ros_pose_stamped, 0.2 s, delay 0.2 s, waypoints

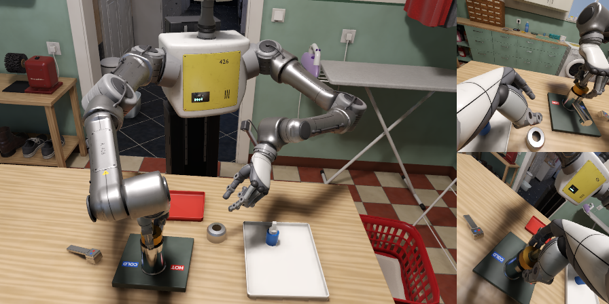R 669 -347 134, -1 -1 -100, -94 33 1, 55, tips 13 15 134, 25 86 136, 7 87 135, -11 43 71. L 636 -130 152, -6 -70 -71, -100 8 0, 20, tips 14 -25 134, 16 -76 136, 7 -47 80, -11 -43 71. Base. Camera 1333 -454 773, -78 35 -52, 37 93 6
right_pose: {position: {x: 0.6694, y: -0.3471, z: 0.1345}, orientation: {x: 0.579, y: -0.816, z: 0.001, w: 0.007}}
right_gripper: {position: 0.0552}
right_thumb: {thumb_x: 0.0128, thumb_y: 0.0151, thumb_z: 0.1338}
right_index: {index_x: 0.0253, index_y: 0.0864, index_z: 0.1357}
right_middle: {middle_x: 0.0069, middle_y: 0.0866, middle_z: 0.1354}
right_ring: {ring_x: -0.0108, ring_y: 0.0433, ring_z: 0.0713}
left_pose: {position: {x: 0.6361, y: -0.1301, z: 0.1525}, orientation: {x: 0.626, y: -0.680, z: 0.258, w: 0.281}}
left_gripper: {position: 0.0204}
left_thumb: {thumb_x: 0.0143, thumb_y: -0.0250, thumb_z: 0.1344}
left_index: {index_x: 0.0164, index_y: -0.0759, index_z: 0.1358}
left_middle: {middle_x: 0.0070, middle_y: -0.0473, middle_z: 0.0803}
left_ring: {ring_x: -0.0108, ring_y: -0.0435, ring_z: 0.0714}
base: {forward: 0.0000, left: 0.0000, turn_left: 0.000}

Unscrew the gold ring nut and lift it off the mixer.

right_pose: {position: {x: 0.6697, y: -0.3459, z: 0.1348}, orientation: {x: 0.572, y: -0.820, z: -0.001, w: 0.003}}
right_gripper: {position: 0.0567}
right_thumb: {thumb_x: 0.0127, thumb_y: 0.0150, thumb_z: 0.1338}
right_middle: {middle_x: 0.0071, middle_y: 0.0864, middle_z: 0.1354}
right_ring: {ring_x: -0.0108, ring_y: 0.0432, ring_z: 0.0714}
left_pose: {position: {x: 0.6361, y: -0.1291, z: 0.1525}, orientation: {x: 0.629, y: -0.677, z: 0.260, w: 0.280}}
left_gripper: {position: 0.0197}
left_thumb: {thumb_x: 0.0145, thumb_y: -0.0259, thumb_z: 0.1339}
left_index: {index_x: 0.0161, index_y: -0.0762, index_z: 0.1358}
left_middle: {middle_x: 0.0069, middle_y: -0.0474, middle_z: 0.0798}
left_ring: {ring_x: -0.0108, ring_y: -0.0435, ring_z: 0.0717}
base: {forward: -0.0002, left: 0.0001, turn_left: 0.000}
